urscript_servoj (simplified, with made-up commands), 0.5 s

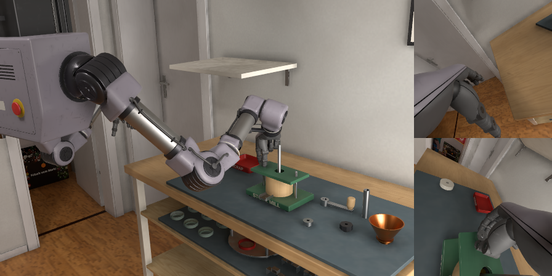R joints 22 33 95 55 -85 -32, 550 -393 126, 0 0 -100, 78 63 1, 20, tips 15 29 124, 22 64 125, 5 65 125, -12 42 56, -27 39 51. L joints 21 2 108 2 -92 1, 556 281 150, 0 0 -100, -100 0 0, 96, tips 15 12 123, 26 -105 124, 5 -106 125, -16 -106 122, -40 -102 103. Torso joints 524. Base. Camera -636 -1012 641, 77 55 -30, 57 -82 -5
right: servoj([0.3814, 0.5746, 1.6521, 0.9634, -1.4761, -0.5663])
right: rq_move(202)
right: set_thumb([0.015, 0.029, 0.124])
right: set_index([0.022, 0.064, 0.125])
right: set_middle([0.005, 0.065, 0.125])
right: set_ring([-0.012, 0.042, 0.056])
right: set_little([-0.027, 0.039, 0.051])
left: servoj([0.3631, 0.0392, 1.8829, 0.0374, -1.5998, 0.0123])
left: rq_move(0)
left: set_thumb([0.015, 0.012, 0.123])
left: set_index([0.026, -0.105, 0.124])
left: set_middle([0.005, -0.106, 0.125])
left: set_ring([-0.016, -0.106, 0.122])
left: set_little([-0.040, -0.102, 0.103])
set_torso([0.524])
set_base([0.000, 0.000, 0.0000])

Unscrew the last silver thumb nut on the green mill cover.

right: servoj([0.3897, 0.5715, 1.6454, 0.9645, -1.4846, -0.5762])
right: rq_move(197)
right: set_thumb([0.015, 0.028, 0.124])
right: set_index([0.022, 0.065, 0.125])
right: set_little([-0.027, 0.040, 0.051])
set_base([0.000, 0.000, 0.0002])
